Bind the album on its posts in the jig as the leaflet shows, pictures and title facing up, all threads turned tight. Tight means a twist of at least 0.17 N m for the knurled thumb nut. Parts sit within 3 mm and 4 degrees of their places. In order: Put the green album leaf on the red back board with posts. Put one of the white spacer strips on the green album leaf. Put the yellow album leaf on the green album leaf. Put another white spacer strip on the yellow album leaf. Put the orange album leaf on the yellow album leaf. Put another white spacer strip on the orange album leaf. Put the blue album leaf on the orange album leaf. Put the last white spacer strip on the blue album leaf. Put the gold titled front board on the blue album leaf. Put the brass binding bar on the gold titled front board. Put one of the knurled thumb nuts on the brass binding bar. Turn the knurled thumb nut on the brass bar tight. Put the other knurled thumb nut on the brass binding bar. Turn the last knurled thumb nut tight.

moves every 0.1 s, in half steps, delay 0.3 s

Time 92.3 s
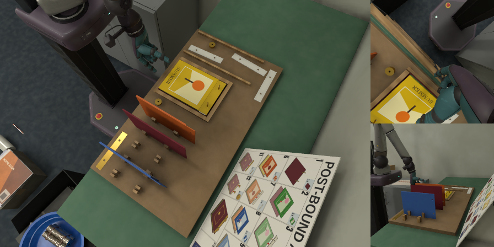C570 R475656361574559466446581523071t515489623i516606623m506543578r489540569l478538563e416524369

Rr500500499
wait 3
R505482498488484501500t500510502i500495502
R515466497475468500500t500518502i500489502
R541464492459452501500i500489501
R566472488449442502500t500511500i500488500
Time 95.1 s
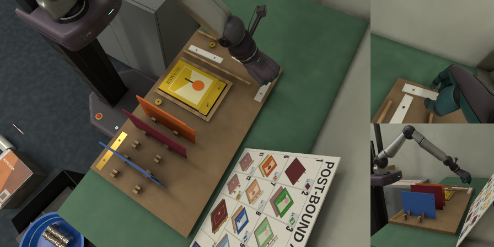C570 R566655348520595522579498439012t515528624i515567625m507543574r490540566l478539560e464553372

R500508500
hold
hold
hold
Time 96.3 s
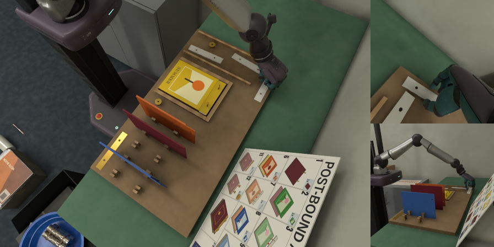C570 R571667348500600500585500448014t515527624i515567625m507543574r490540566l478539560e476566386

hold
Rt500506500i500495500
hold
Ri500495500
Rt500500499i501493500
Rt500499500
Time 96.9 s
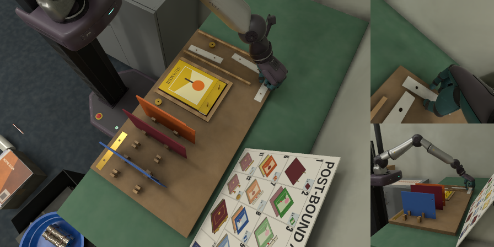C570 R571667348500600500585500448013t515527625i515566625m507543574r490540566l478539560e476567386

Ri501491499
Rt500504499i501493498r500500499l501500499
Rt501508498i502491497m500500497r500500497l501500497
Rt501509498i502491497
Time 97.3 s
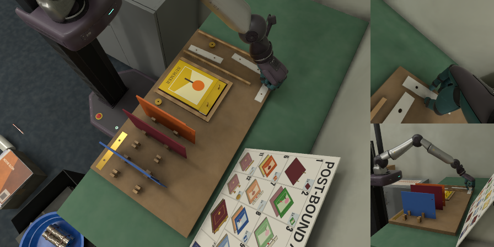C570 R571667348500600500585500448008t515531624i515563627m507543574r490540566l478539560e476567386

Rm500500497r500500497l501500497
Rm500500497r500500497l501500497
Rm500500497r500500497
Rm500500497r500500497l500500498
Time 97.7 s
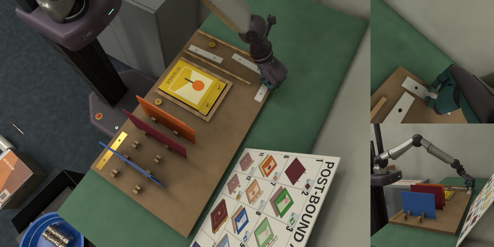C570 R571667348500600500585500448002t515534624i516558625m507543572r490540564l479539557e476567386

hold
Rm500500497r500501498l500501498
R496498503
R496490503
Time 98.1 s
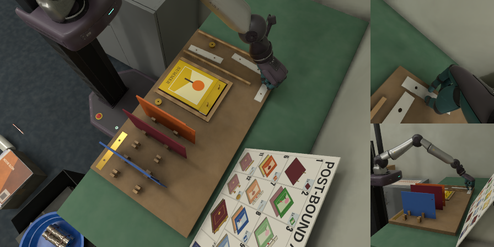C570 R571667348500600500585500448002t516534624i516558625m507544568r490540560l479539554e476567386

R496474503m500501498r500501499l500501499
R497448501501500498500
R492430498
R484420496503500499500i500494498r499501499
R464428492503500499500
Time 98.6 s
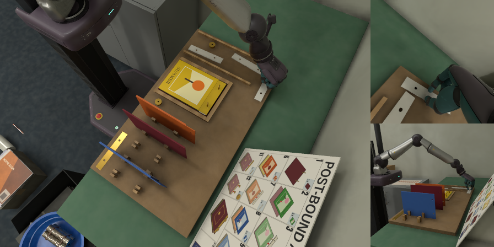C570 R571666348500600500585500448002t516534624i517558625m507544565r490541558l479540552e476566386

R438442485504500497500
R409464476504502497500
R388486472
R377502468505502498500
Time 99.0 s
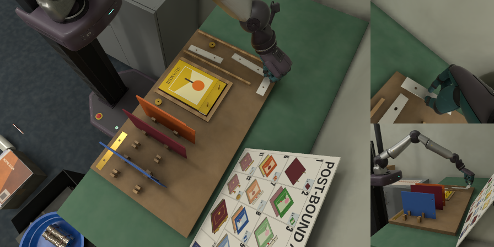C570 R569655348501600501585500448003t515534624i516558625m507545564r490542557l478541552e472558386

R370512467
R370516464505500498500
R369518466
R377518468504500497500
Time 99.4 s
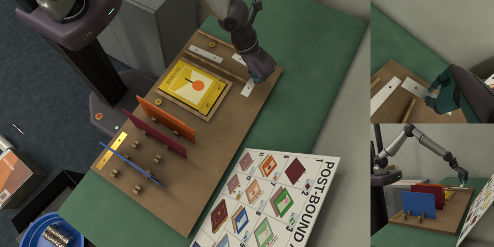C570 R553651344502600503585500447003t515534624i516558625m507545564r490542557l478541552e462546383

R393514472
R420510480
R452506488
R478502495502500501500
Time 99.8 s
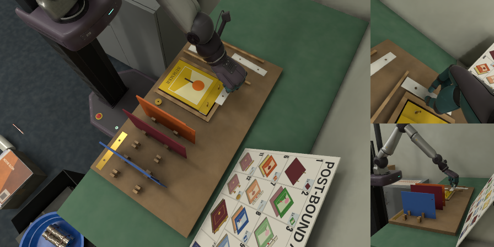C570 R532654338503600505585500447003t515534624i516558625m507545564r490542557l478541552e451539374

hold
hold
hold
R498502499
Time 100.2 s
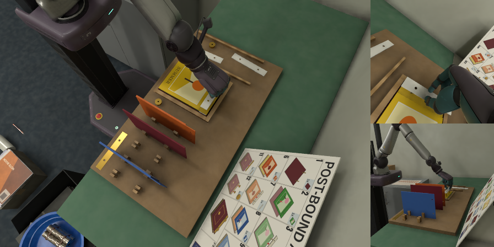C570 R522656335504600506585500447003t515534624i516558625m507545564r490542557l478541552e445536369

R497508496
R497514496
R497518496
R498522499
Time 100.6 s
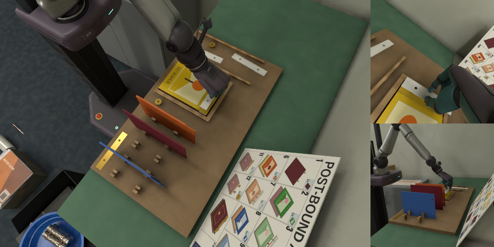C570 R522656335503600506585500447003t515534624i516558625m507545564r490542557l478541552e445536369

R498524499
R498528499
R498530499
R497522501
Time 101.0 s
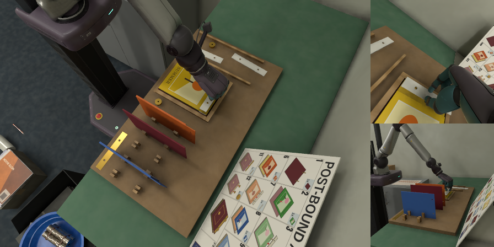C570 R522659335503600506585501447003t515534624i516558625m507545564r490542557l478541552e446538368

R497512501498500499500
hold
hold
hold
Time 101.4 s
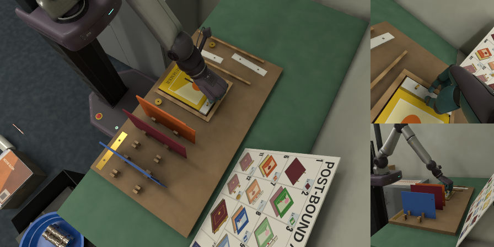C570 R522664335503600506585501447003t515534624i516558625m507545564r490542557l478541552e449540367

hold
R498496499t500502499i500499499m500500502r500500502l500500502
Rt500494500i500507500m500498504r500500504l501499504
Rt499489500i499513500m500499505r500498508l501498506
hold
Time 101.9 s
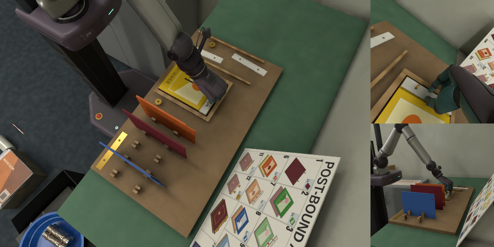C570 R522664335504600506585500447003t515534624i516558625m507545564r490542557l478541552e449541367

Ri499507500m499500503r500499504l500499504
Rl500500502
Rm500500502
R497498501m500500502
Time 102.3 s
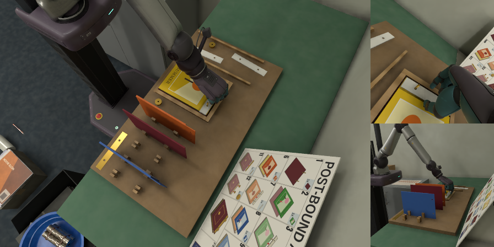C570 R522664335504600505585500447018t514524624i515570625m507543569r490540565l479539558e449541367

R497494501m500500502
R497486501t501500500m500500502
R497470501m500500502
R497458501m500501502
R498462499
hold
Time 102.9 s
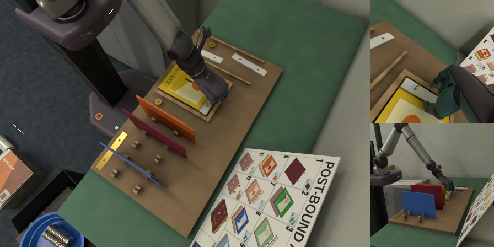C570 R522663335504600505585500447020t515522624i515571625m506543573r490540566l479539560e449540367

hold
hold
hold
R497498501
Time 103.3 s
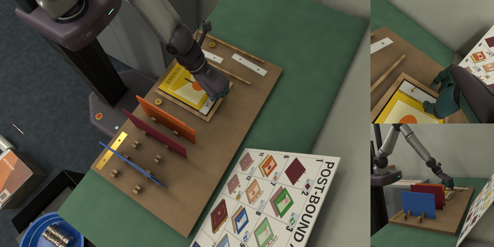C570 R522658335504600505585500447020t515522624i515571625m506544574r490540566l479539560e446537369

Rt500496501i500505501m500500504r500500501
Rt500486502i500513502m499502519r500498512l501499504
Rt500474501i503526501m498522542r498512541l501500525
Rt500472498i505526498m496555544r496544553l497523545
Rt500480497m498552528r497567538l491558538
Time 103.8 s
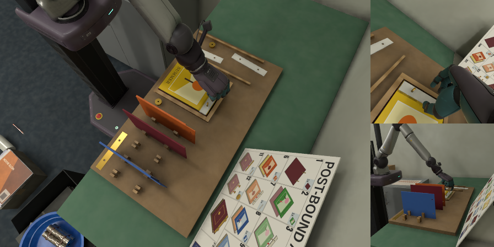C570 R522657335504600505585500447024t515520625i515575626m506543577r490540567l479539560e446537369

Ri504508498m500534507r500546515l493558517
Rt500496499i502506498m501517499r502522499
Rm501509499r501509498l500514495
R498494499501502498500t500505501i500496500m500493499r500500498l501492503
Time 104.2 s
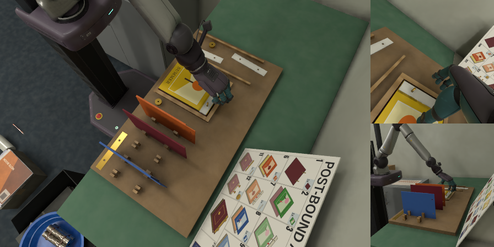C570 R522657335504600506585500447092t515490624i519600626m503595626r486592624l473578609e446537369

R499470497501512482500t500511501i500490500m500488500r500490499l500490504
R498442495502522462500t500515501m500488500
R499418490502532446500t500513500i500494498m500487500r500488500l500488501
R498410483504538438500t500512500i500492499m500488500r500487500l500487500e459468517
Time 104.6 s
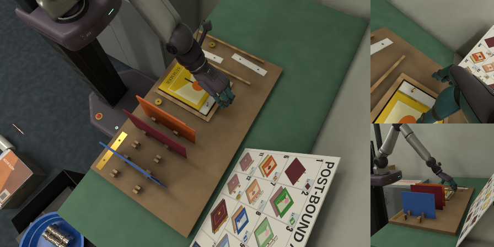C570 R522657335504600506584500446093t515491624i521598626m504599625r488601622l472594607e446537369

R486420479505544437500t500512500i500488500m500488500r500488500l500489500e470476518
R472436476505548437500t500512500i500487500m500488500r500488500l500489500
R455462478505554439500t500511500i500488500m500488500r500488500l500495500
R444482477506558442500t500510500i500488500m500488500r500488500l500495500
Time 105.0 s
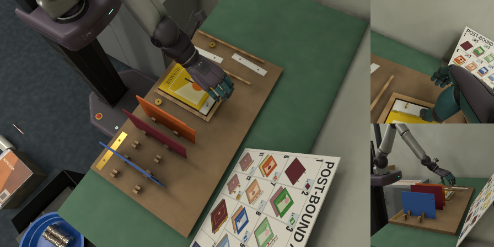C570 R524644333533594503570478432062t515508624i521587625m504583625r488584621l472578609e440532371

R437500482504560446500t500510500i500489500m500495500r500495500l500497500
R432510486503562447500t500503500i500495500m500496500r500495500
R426516494501564451500t500504500i500496500m500498500
R419520502501566451500i500499500m500499500
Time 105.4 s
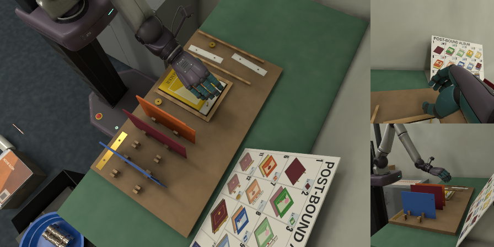C570 R518637329562578492536462415032t515522625i521571625m504568625r488569621l472570609e438531373

R413520510501566453500t500507498i500496499m500498499
R407522516499564452500t500502500i500499500m500499500
R402520522497562451500
R399520527498558449500
